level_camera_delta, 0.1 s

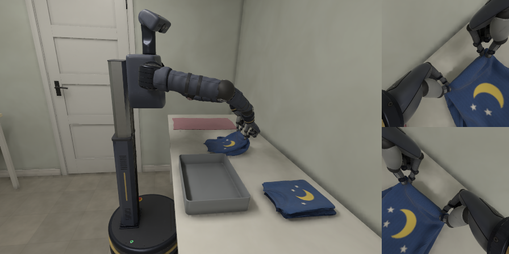R 373 490 1161, -22 97 11, 92 17 36, 0, tips 16 35 125, 17 51 125, 7 45 63, -10 43 56, -22 42 51. L 355 492 1305, -19 97 -15, -98 -17 12, 0, tips 16 -40 125, 16 -55 126, 7 -45 63, -10 -43 56, -22 -42 51. Base. Camera 592, 1 35 94, 100 -4 0

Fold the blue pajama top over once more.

R513519502500500498500t503535484i506468482m500500500r499500500l500499501 L513518502500500499501t503466483i506534482m500501500r500500500l500500500 B500500500
